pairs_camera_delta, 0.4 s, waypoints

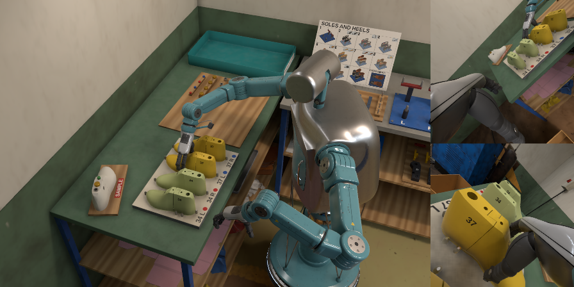R -122 78 1976, 1 73 68, -39 63 -67, 80, tips 15 0 125, 21 95 125, 4 94 125. L 66 287 1536, 3 74 68, 91 26 -32, 96, tips 15 12 123, 21 -106 124, 4 -106 125. Base. Camera 2246, -3 -74 -67

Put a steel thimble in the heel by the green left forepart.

R: position x=-3 y=-92 z=-85 rotation rx=+0.0 ry=+0.3 rz=-0.3 grip=-1 index index_x=+0 index_y=+0 index_z=+0 | L: position x=+0 y=+0 z=+0 rotation rx=+0.0 ry=-0.1 rz=+0.1 thumb thumb_x=+0 thumb_y=+0 thumb_z=+0 index index_x=+0 index_y=+0 index_z=+0 middle middle_x=+0 middle_y=+0 middle_z=+0 | base forward=+0 left=+0 turn_left=+0.0
